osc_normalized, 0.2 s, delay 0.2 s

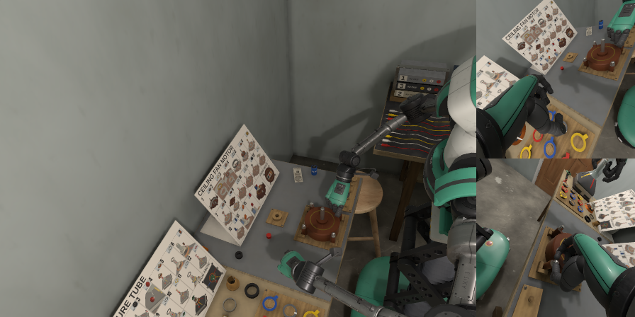R 347 -38 61, -1 1 -100, 16 99 0, 1, tips 14 34 107, 19 57 108, 7 44 63, -10 42 57, -22 42 52. L 401 319 188, -11 -14 -98, -82 58 1, 31, tips 16 -15 107, 16 -78 108, 6 -44 75, -10 -40 66, -22 -39 59. Base. Camera 237 837 1235, 37 -62 -70, -91 -39 -13

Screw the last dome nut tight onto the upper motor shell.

[0.000, 0.000, 0.002, 0.000, -0.004, 0.095, 0.99, -0.027, -0.100, 0.056, -0.012, 0.087, 0.050, 0.000, 0.000, 0.000, 0.002, -0.006, 0.000, 0.000, 0.000, 0.000, 0.000, 0.000, 0.000, 0.000, 0.000, 0.000, 0.34, 0.000, 0.000, 0.000, 0.000, 0.000, 0.000, 0.000, 0.000, 0.000, 0.000, 0.000, 0.000, 0.000, 0.000, 0.000, 0.000, 0.000, 0.000]
